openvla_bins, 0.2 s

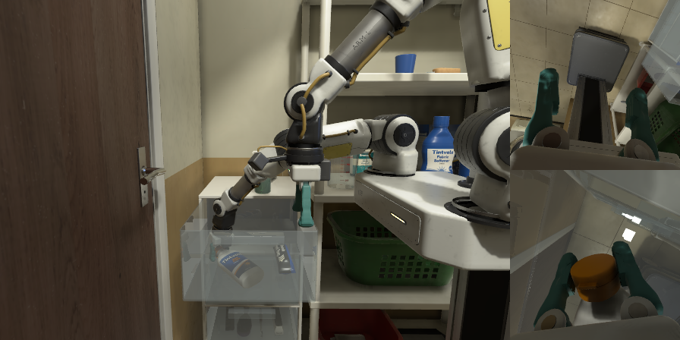R -126 297 991, -15 93 34, 81 -9 58, 36. L 86 77 515, 0 99 16, 2 -16 99, 72. Camera 471, 0 -99 -16

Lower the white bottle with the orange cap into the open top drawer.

128 128 128 128 128 128 185 128 128 128 128 128 128 255
